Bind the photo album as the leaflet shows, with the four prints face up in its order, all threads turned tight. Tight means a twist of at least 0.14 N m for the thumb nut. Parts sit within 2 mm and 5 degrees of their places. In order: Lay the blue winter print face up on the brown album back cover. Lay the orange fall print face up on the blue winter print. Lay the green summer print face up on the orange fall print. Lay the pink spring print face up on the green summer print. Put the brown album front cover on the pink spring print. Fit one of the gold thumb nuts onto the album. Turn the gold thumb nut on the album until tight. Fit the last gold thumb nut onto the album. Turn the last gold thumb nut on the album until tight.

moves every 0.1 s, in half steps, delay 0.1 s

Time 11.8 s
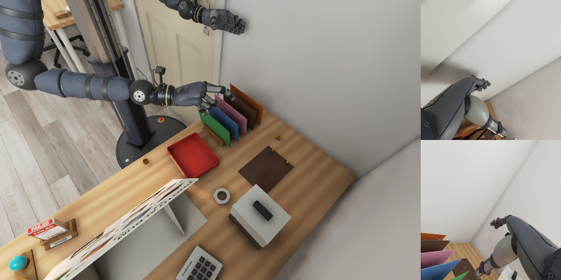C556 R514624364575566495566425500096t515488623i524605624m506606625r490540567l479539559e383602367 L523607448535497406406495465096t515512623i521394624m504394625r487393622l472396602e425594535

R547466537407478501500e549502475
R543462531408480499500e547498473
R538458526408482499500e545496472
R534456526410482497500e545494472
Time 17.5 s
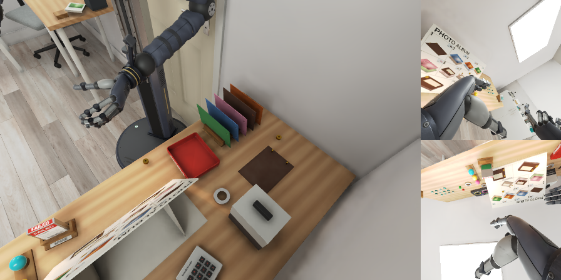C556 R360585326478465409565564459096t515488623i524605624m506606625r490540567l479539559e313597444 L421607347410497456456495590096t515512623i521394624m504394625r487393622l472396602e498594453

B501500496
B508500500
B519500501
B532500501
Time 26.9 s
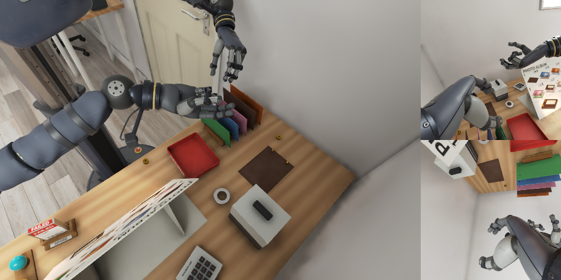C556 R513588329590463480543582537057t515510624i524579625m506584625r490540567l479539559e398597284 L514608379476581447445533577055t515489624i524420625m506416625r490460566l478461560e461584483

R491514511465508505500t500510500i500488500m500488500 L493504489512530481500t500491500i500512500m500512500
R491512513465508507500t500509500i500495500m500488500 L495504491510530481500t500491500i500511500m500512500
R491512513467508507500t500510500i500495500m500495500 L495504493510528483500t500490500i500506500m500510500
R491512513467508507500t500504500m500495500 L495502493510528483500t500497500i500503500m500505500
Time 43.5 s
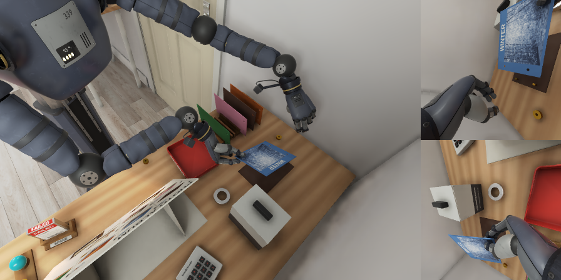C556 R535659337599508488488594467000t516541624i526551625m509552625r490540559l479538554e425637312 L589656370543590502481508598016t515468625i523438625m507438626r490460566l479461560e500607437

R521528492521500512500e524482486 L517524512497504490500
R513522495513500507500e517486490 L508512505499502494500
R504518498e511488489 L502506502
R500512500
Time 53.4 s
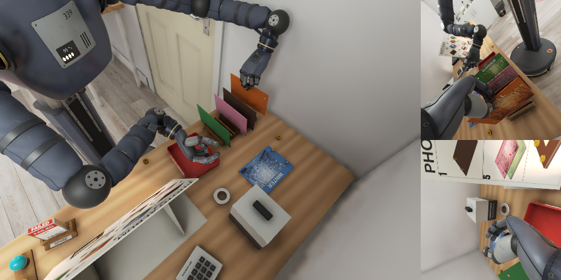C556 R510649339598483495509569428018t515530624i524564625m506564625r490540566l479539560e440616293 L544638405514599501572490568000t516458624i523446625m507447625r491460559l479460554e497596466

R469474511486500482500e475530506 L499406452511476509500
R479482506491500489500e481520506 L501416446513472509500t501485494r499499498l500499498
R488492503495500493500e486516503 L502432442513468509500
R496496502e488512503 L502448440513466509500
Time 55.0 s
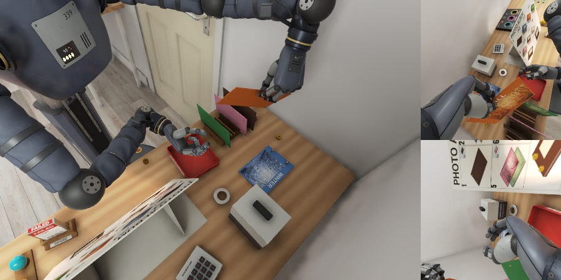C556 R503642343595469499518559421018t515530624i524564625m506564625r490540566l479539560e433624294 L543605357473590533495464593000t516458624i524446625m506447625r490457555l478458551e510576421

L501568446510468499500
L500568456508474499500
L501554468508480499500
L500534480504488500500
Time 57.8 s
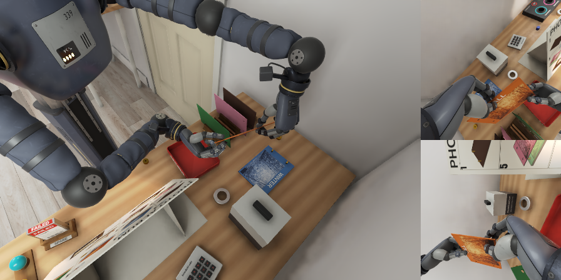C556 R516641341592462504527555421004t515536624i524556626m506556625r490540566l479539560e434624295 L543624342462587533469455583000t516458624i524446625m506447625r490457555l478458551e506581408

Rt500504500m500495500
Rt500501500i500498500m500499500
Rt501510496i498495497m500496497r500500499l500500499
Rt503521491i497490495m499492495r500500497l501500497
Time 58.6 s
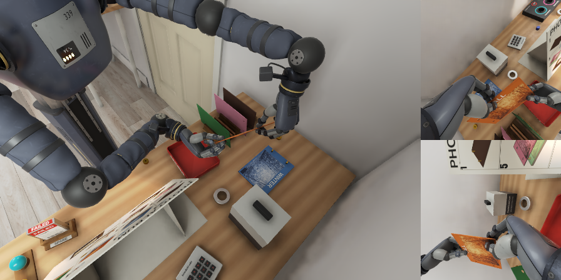C556 R516641341592462504527555421000t515541624i523552625m507552625r490540563l479539557e434624295 L543624342462587533469455583000t516458624i524446625m506447625r490457555l478458551e506581408

hold
hold
Rm498488493
hold
hold
Lt500485494
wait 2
Lt500492497i499504498m500504498
Lt501500500i500501500m500501500
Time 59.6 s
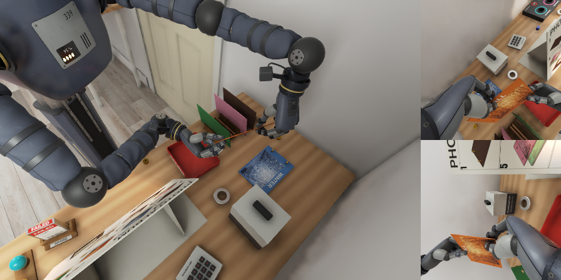C556 R516641341592462504527555421000t515540624i524551625m508552625r490540562l479538555e434624295 L543624342462587533469455583000t516459624i524446625m506447625r490457555l478458551e506581408

Lt500501500i500498500m500498500
Lt500502500i500497500m500497500
Lt500503500i500496500m500496500
Lt500507500i500494500m500493500r500501502l500501501
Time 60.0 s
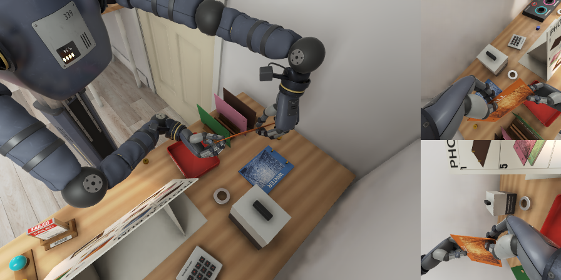C556 R516641341592462504526555421000t515540624i524551625m508552624r490540562l479538555e434624295 L543623342462587533469455583003t516461624i524443625m507444625r490457555l478458551e506581408

Lt499506500r500504504l501502505
Lr500501505l500501504
Lt499502500r500501503l501502504
Lr500499505l500501504
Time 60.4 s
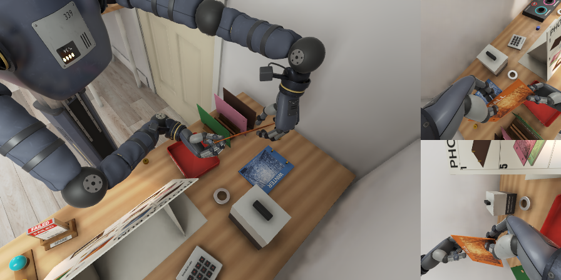C556 R516641341592462504526555421000t515540624i524551625m508552624r490540562l479538555e434624295 L543623342462587533469455583014t515467624i524438625m507438625r490459560l478460555e506581408

L505486494l501501504
L514466483l500500503
L527458487498502496500r500500502
L542470502493506485500l500500501
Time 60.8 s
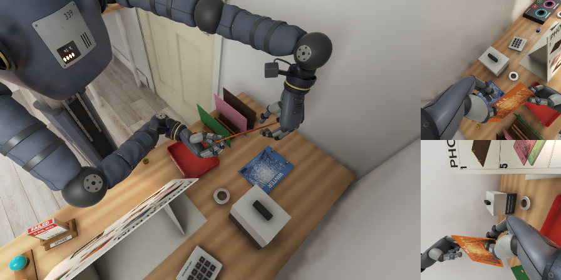C556 R516641341592462504526555421000t515540624i524551625m508552624r490540562l479538555e434624295 L546618340464587533469455584015t515468624i524438625m507438625r490459564l479461559e505575402

R504504500504500502500 L552492521490510475500r500501501e512492535
R512510501511500507500 L556514540487510471500r500501501
R520518500519502512500 L557526550485512468500
R524524498522502516500 L555534550485512466500
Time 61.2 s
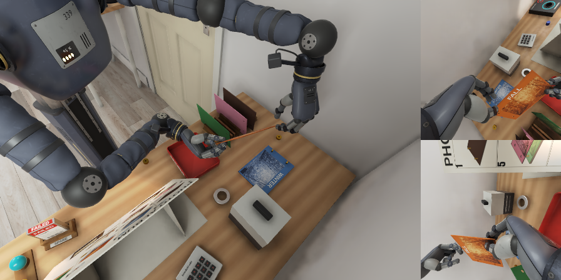C556 R518643341594465502524560424000t515540624i524551625m508552624r490540562l479538555e434624295 L557619346482594528468467589015t515468624i524438625m507438625r490460566l479461560e507575409

R527526495526502519500 L552540545487512467500
R529526493528502521500 L552548545487512467500
R529526495528502521500 L553556548487512467500
R529526495528504519500 L553566550485512468500
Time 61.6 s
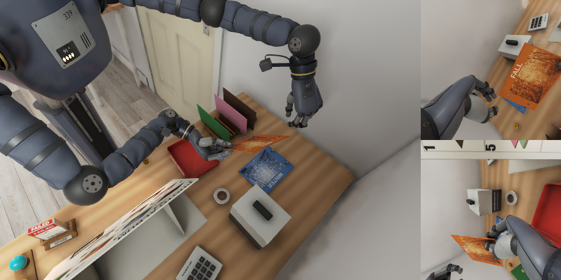C556 R524649339598479495513577437000t515540624i524551625m508552624r490540562l479538555e434624296 L570628355509598519470484594015t515468624i524438625m507438625r490460566l479461560e509584426

R531526495528504519500 L553574548485510468500
R531526495528502521500 L552580545487510469500
R529526493528502521500 L548584543489510471500
R529526493528502521500 L548586543489510471500
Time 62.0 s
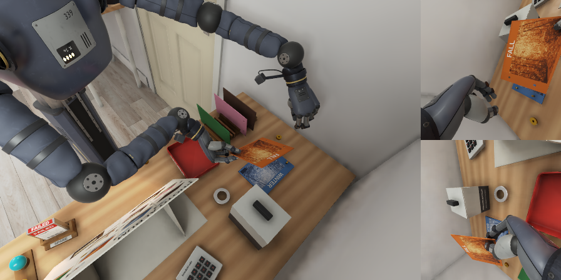C556 R531656338599496490499589455000t515540624i524551625m508552624r490540562l479538555e436624298 L583645365532594508476500597015t515468624i524438625m507438625r490460566l479461560e506595437

R531526493528502519500 L542578538489510473500
R531526493528502519500 L535562532490508477500
R527526495526502519500 L524542521494506483500
R521524496521502514500 L513526511497504490500
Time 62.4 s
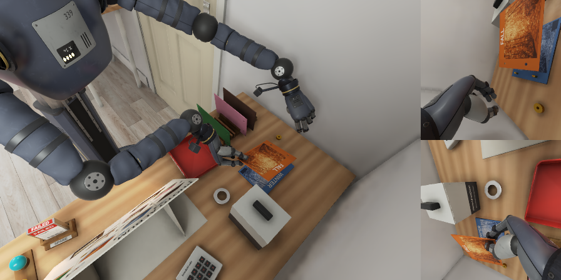C556 R537662337598513488485596475000t515540624i524551625m508552624r490540562l479538555e438623299 L592660373549587498483511598015t515468624i524438625m507438625r490460566l479461560e501605439

R512520497513500509500 L507512507
R504518496 L504506502
R500514498
R498508500
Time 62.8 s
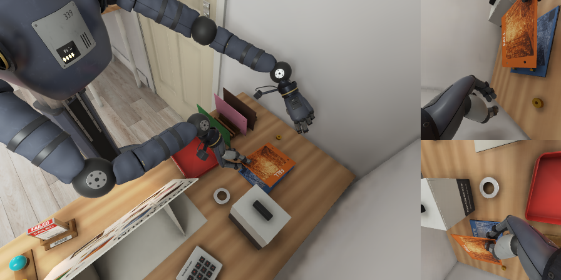C556 R540667336597520489479596483000t515540624i524551625m508552624r490540562l479538555e439622300 L593662374552586497485513598015t515468624i524438625m507438625r490460566l479461560e500607438

hold
hold
R500500500
hold
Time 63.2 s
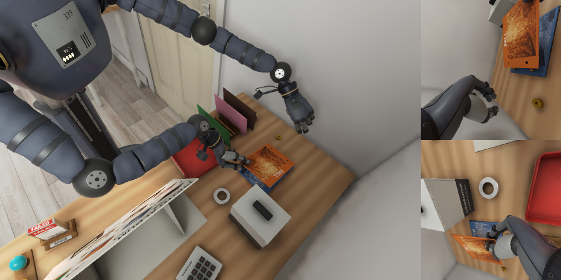C556 R540668336597520490479596483000t515540624i524551625m508552624r490540562l479538555e439622300 L593662374552586497485512598015t515468624i524438625m507438625r490460566l479461560e500607437

hold
R504508504504502498500
R507518509508502499500
R507524511510502499500
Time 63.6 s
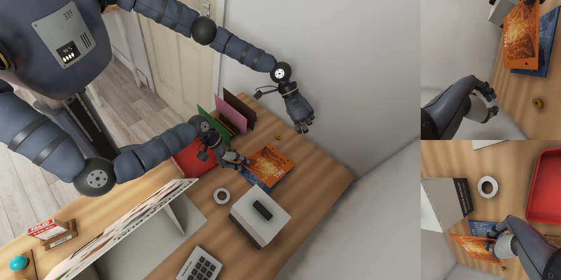C556 R540670337597519489479597486000t515540624i524551625m508552624r490540562l479538555e439623302 L593662374552586497485512598015t515468624i524438625m507438625r490460566l479461560e500607437

R507524509508502497500
R506520505504502498500
R502514502
R500510502500500502500
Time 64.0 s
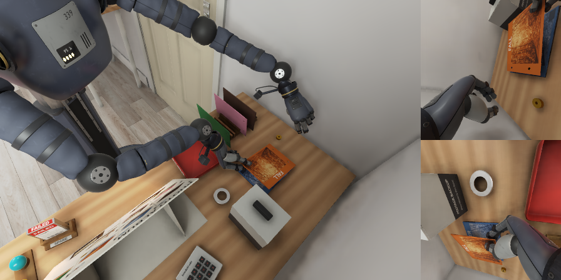C556 R542674339598519489480597490000t515540624i524551625m508552624r490540562l479538555e439624305 L593662374552586497485512598015t515468624i524438625m507438625r490460566l479461560e500607437

R500506500498500504500
R500502500496500504500
hold
hold
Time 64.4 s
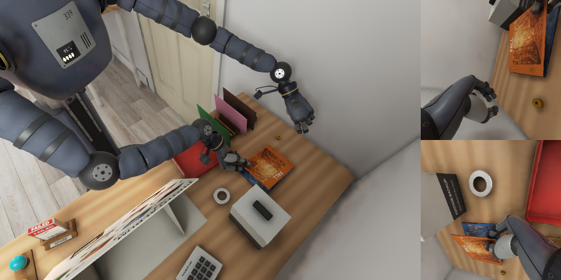C556 R542675339597521488478597488000t515540624i524551625m508552624r490540562l479538555e440624306 L593662374552586497485512598015t515468624i524438625m507438625r490460566l479461560e500607437

hold
Rt501513495i498493497m499494497
Rt501500500i500499500m500499500
Rt500499500i500502500m500501500
Rt500498500i500503500m500503500
Rt500497499i500504499m500504499
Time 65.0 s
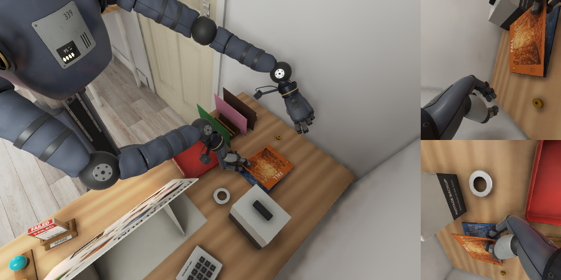C556 R542675339597521488478597488000t516538624i524553626m508553625r490540562l479538555e440624306 L593662374552586497485512598015t515468624i524438625m507438625r490460566l479461560e500607437

Rt500492500i500510500m500509500r500500501l500500501
Rm499509500r500500502l500500502
Rt500495501m499506501
Rr500500502l500500502
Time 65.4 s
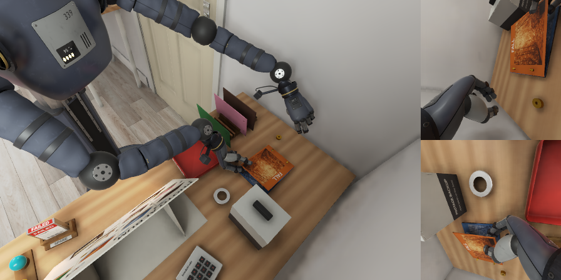C556 R542675339597521488478597488016t515531624i524562625m508562625r490540563l479538556e440624306 L593662374552586497485512598015t515468624i524438625m507438625r490460566l479461560e500607437

Rm499500501r500500502
R502500500501500506500m499500500 L492494501500504500500
R504502498507502515500l500501501 L478486502502508502500e499494530
R509504495510502521500r500501501 L466480503504512504500e500492540
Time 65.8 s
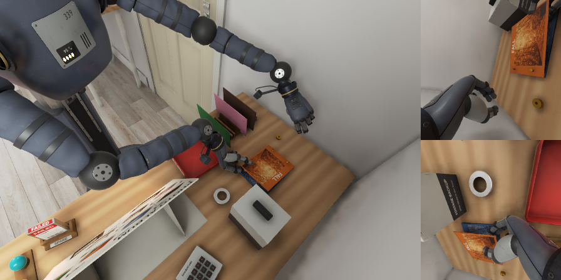C556 R542675338597523488476596488018t515530625i524563626m507563626r490540565l479538558e440623306 L593662374551586496486512598015t515468624i524438625m507438625r490460566l479461560e500607438

R511506493511504529500l500501501 L458476502504514504500e498492544
R511508491512504535500l500500501e536464520 L449474503505516507500
R513506491514504536500e542458522 L445472503507518507500
R511506489515506534500e537464532 L441470502507520507500
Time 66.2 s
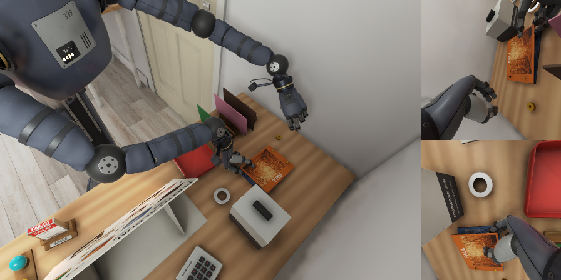C556 R544677337590543488456590497018t516530625i524563626m506564625r490540566l478539559e446618309 L584657374548587494496509600015t515468624i524438625m507438625r490460566l479461560e500605448

R507508487515506534500 L439468502507522509500
R496508481512504525500 L441466502507522509500
R481508472505502513500 L441468502505520509500
R467506467m500504502 L440470500507520509500
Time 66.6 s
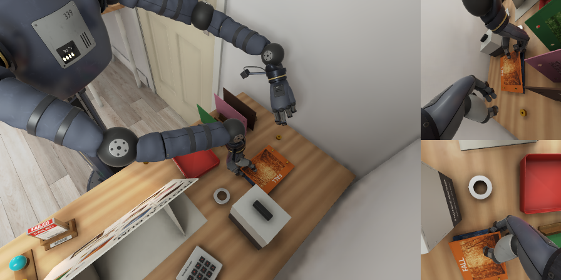C556 R544679335577563491437577507017t516530625i524563626m506561624r490540566l478539559e453611315 L571650375542590492511504599015t515468624i524438625m507438625r490460566l479461560e499602456

R461508468 L440470500507520509500
R460492474m500505502 L440474500507522509500
R463462484498498498500m500502500 L439478502507522509500
R468436495490494495500 L439482504507522509500
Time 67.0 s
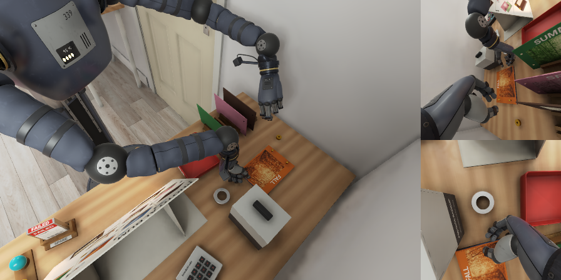C556 R537679328576565491436576508019t516530625i524563626m506564626r490540566l478539559e447615305 L557644375536593491526500597015t515468624i524438625m507438625r490460566l479461560e498600461

R469424505479490492500m500499499 L438484502507520509500
R471424511471488487500 L438488502507520509500
R470434515469486485500m500499500 L438492502507522509500e499490510
R470446515470486483500 L438496502507522509500e501488508
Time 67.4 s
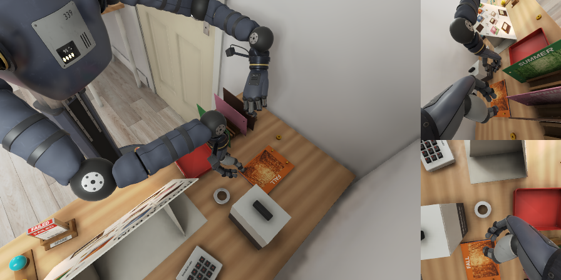C556 R529662329581557487442581490019t516530625i524563626m506564625r490540566l478539559e443613294 L542641375528596491543496590015t515468624i524438625m507438625r490460566l479461560e497598465

R472456515470486481500 L438498502507522509500e499496506
R472464515470488479500 L439500502507520509500
R470468515472488477500 L438502502507520509500
R468470515472490475500 L438504502507522509500
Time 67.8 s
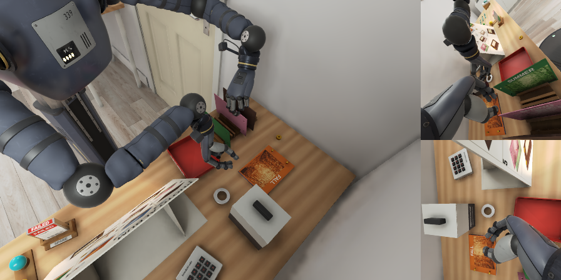C556 R524653332589543485454583469018t516530625i524563626m506564625r490540566l478539559e443612291 L530640376522597492555495583015t515468624i524438625m507438625r490460566l479461560e497597466

R468472515474490475500 L438504500507522509500
R470474517475490473500 L442504500507520507500
R470476515477492472500 L450504501505516507500
R468484517479494468500 L458506500505514507500
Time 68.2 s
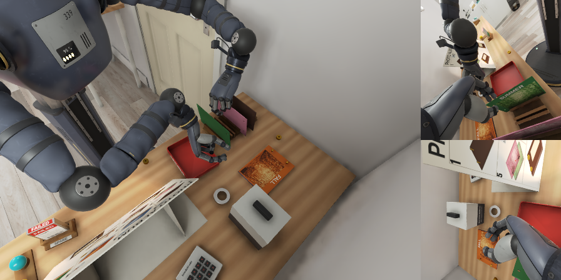C556 R517646336597519487477582447018t516530625i524563626m506563625r490540566l478539559e441612289 L515641376515599494569494572015t515468624i524438625m507438625r490460566l479461560e497598466

R468496517481496468500 L466506501504512504500
R472508515483498470500 L476508502502510502500
R479514512488498475500 L488510501502504502500
R485514507492500483500 L496510500
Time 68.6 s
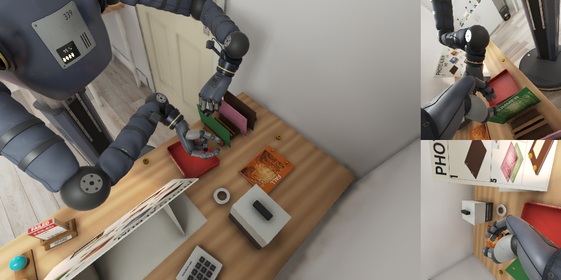C556 R511644339599495489497577436018t516530625i524563626m506563625r490540566l478539559e440616292 L508643376511599496575494566015t515468624i524438625m507438625r490460566l479461560e497599465

R490510503495500489500 L498508498
R494506503497500494500
L500502500
R500502500
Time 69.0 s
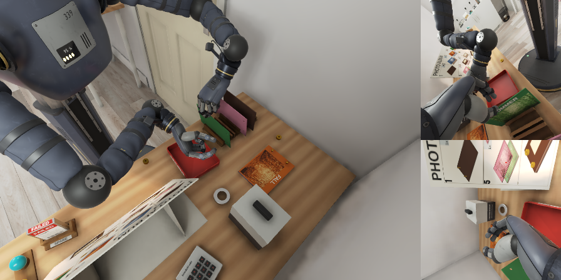C556 R509646340599487489502575434018t516530625i524563626m506563625r490540566l478539559e440617293 L508645376511599496575495566015t515468624i524438625m507438625r490460566l479461560e496600465

hold
hold
hold
L504516500500502500500
L508532503
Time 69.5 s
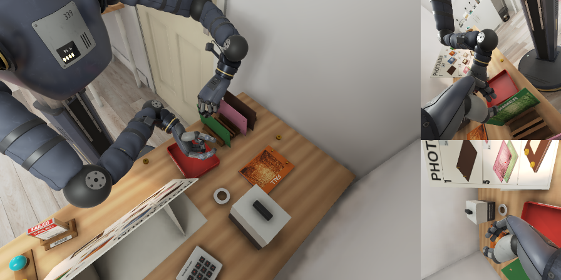C556 R509646340599487489502575434018t516530625i524563626m506563625r490540566l478539559e440617293 L508645376511599496575495566015t515468624i524438625m507438625r490460566l479461560e496600465

L508538503
L508536503
L506532503
L506528501e500502496
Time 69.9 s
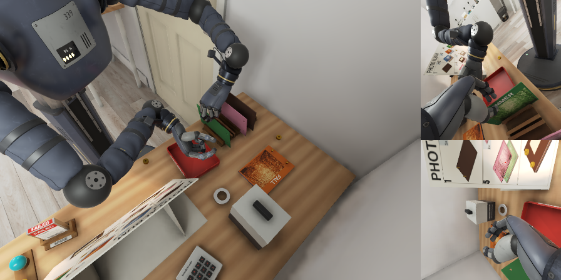C556 R509646340599487489502575434018t516530625i524563626m506563625r490540566l478539559e440617293 L509652377511599496575495565015t515468624i524438625m507438625r490460566l479461560e495602464

L506522501
L504514500
L500508500
hold
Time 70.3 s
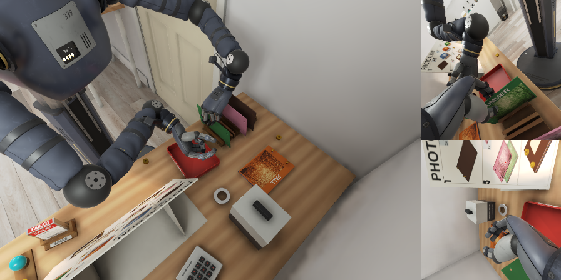C556 R509646340599487489502575434018t516530625i524563626m506563625r490540566l478539559e440617293 L511657377511599496576495565015t515468624i524438625m507438625r490460566l479461560e495603464

hold
R494496503494498495500 Lt500496500i500504500m500505500
R485492507489496489500e492512503
R481488508484496484500e483522504 Lt500496500i500505500m500506500
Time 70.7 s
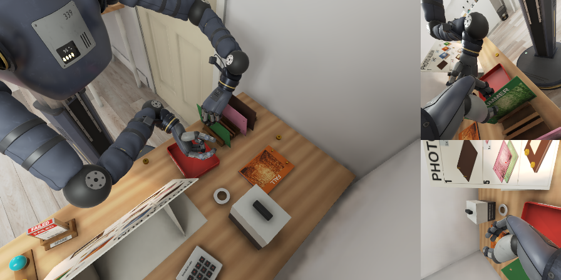C556 R508646340598486490503574432018t516530625i524563626m506563625r490540566l478539559e440617293 L510657377511599496575495565013t515467624i524439625m507439626r490460566l479461560e495603464

R477488508480496482500e479524506 Lt500496500i500505500m500506500
R481488508482494484500e483518504 Lt500496500i500505500m500506500
R485492509485496486500e488514503 Lt500496500i500505500m500505500
R491494505491498491500e490512503 Li500504500m500502499
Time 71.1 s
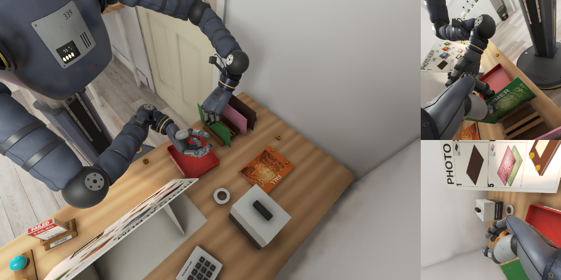C556 R504642342596472497516562423018t516530625i524563626m506563625r490540566l478539559e435622294 L510657377511599496575495565000t515462624i524446625m507447626r490460566l479461560e495603464

R496496504494498495500e488512501 Lt501494498i499502499m499503498
R498498500 Lt501488495i498504497m499506496r500500497l501500497
Re488510501 L500498500t502483493i498506497m499509496
L498480500i498507497m499508496r500500497
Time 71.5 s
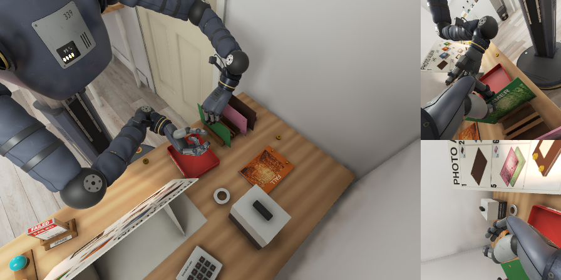C556 R503642343595469499518559421018t516530625i524563626m506563625r490540566l478539559e434624294 L510657377511599496575495565000t515461624i524447625m506448625r490460565l479461559e495603464

L496458498r500500497l501500497
L495432491m499509495r500500497
L499416486502496500500r500500497
L521430470506484503500m500508496r500500497l500500498
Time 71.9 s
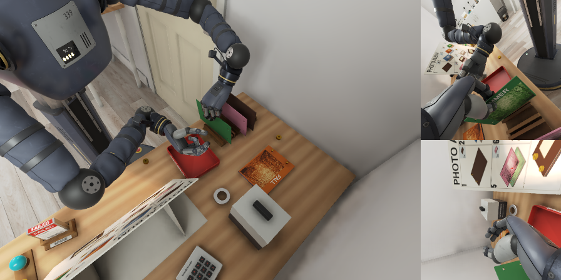C556 R503642343595469499518559421018t516530625i524563626m506563625r490540566l478539559e433625294 L510649376511599496576495565000t515460624i523447625m506448625r490460561l480461555e496601464

L543456454511472507500
L556474445513466507500
L560482444516466506500t501485494r499499498l500499499
L560484446516466506500
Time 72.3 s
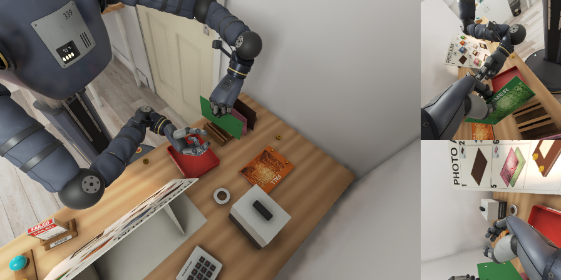C556 R503642343595469499518559421018t516530625i524563626m506563625r490540566l478539559e433625294 L518638368507600504563492577000t515460624i523447625m507448625r491460558l479461553e502597454

L558484448514466505500
L555484449514466505500r500499499l500499499e517472431
L553484451514466505500
L549484457514466503500
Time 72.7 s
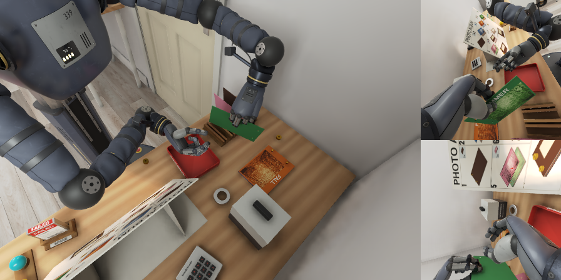C556 R503642343595469499518559421018t516530625i524563626m506563625r490540566l478539559e433625294 L532634356498598518539485591000t515460624i523447625m507448625r490459557l478459552e507590434

R498500500 L540484462514466503500r500498499l500499499
L531484469514466503500
L525486474514466505500
L518486480514466505500
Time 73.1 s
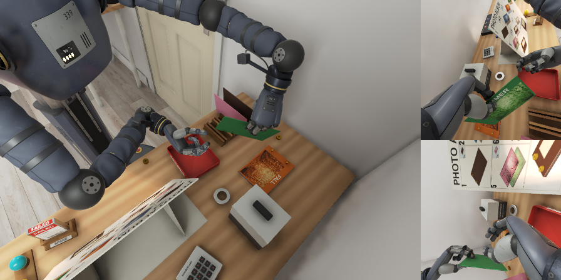C556 R503642343595469499518559421018t516530625i524563626m506563625r490540566l478539559e433625294 L539631349489596526518477595000t515460624i523447625m507448625r490457556l478458551e508586424

L512484483514466505500
L509484487514466505500
L507484489514466505500
L507484489514466505500
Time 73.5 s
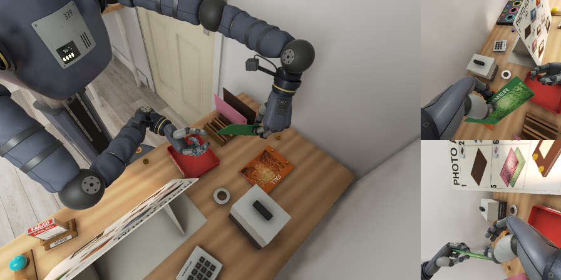C556 R503642343595469499518559421018t516530625i524563626m506563625r490540566l478539559e433625294 L542627345476592531492466594000t515460624i523447625m507448625r490457556l478458551e508581415

L507486489514468505500
L507488491512474503500
L505492492510480503500
L502492496506486503500
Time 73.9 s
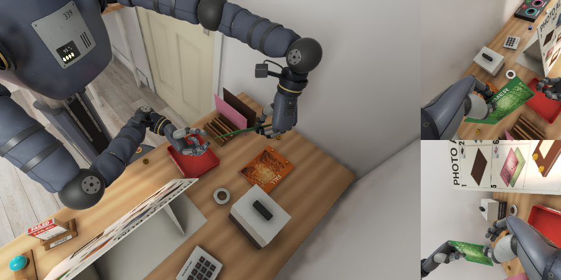C556 R503642343595469499518559421018t516530625i524563626m506563625r490540566l478539559e433625294 L543625343466588533475458587000t515460624i523447625m507448625r490457556l478458551e507579411

L500496498502492500500
L500498500502496500500
hold
hold
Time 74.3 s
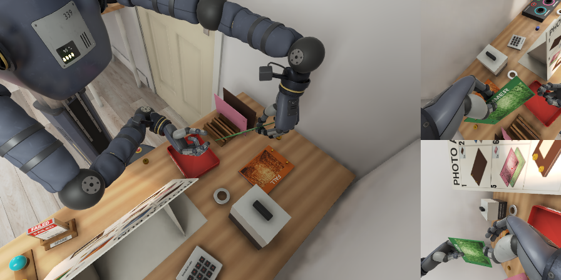C556 R503642343595469499518559421018t516530625i524563626m506563625r490540566l478539559e433625294 L543623342462587533469455584000t515460624i523447625m507448625r490457556l478458551e507577409

hold
R523496492500496496500e490506495
R546492487499492494500e491502489
R551488489498494496500
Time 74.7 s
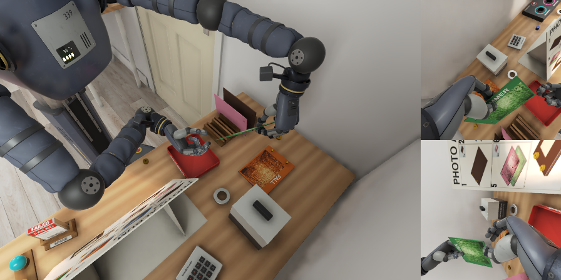C556 R505641343595468500520559421018t516530625i524563626m506563625r490540566l478539559e432625294 L543623342462586533469454583000t515460624i523447625m507448625r490457556l478458551e507577409

R547484497500496498500
R538486502
R526490503
R512494501
